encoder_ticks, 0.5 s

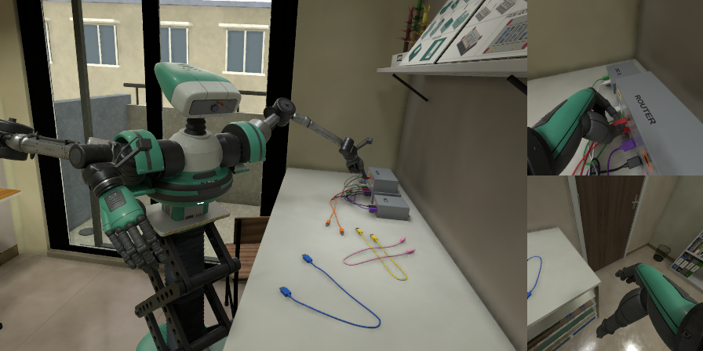R joints 63 117 -43 131 103 -47 53, 415 -336 215, 15 44 -88, 94 -34 -1, 96, tips 15 -12 123, 21 106 124, 4 106 125, -13 107 122, -28 104 102. L joints 44 122 -76 83 -111 42 -49, 193 863 99, 41 33 -85, 63 -78 1, 1, tips 16 -34 124, 16 -57 125, 6 -44 66, -10 -42 59, -21 -41 54. Torso joints 237. Base. Camera 1019 -631 568, -68 67 -29, 69 72 5
2761,3375,1554,3541,3216,1515,2657,96,15,-12,123,21,106,124,4,106,125,-13,107,122,-28,104,102,2547,3442,1178,2991,781,2531,1495,1,16,-34,124,16,-57,125,6,-44,66,-10,-42,59,-21,-41,54,237,0,0,2048

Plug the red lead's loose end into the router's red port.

2760,3373,1556,3541,3214,1513,2659,96,15,-12,123,21,106,124,4,106,125,-13,107,122,-28,104,102,2537,3425,1196,2978,779,2562,1516,0,17,-48,119,18,-44,120,7,-45,63,-10,-43,56,-21,-42,51,237,0,0,2048
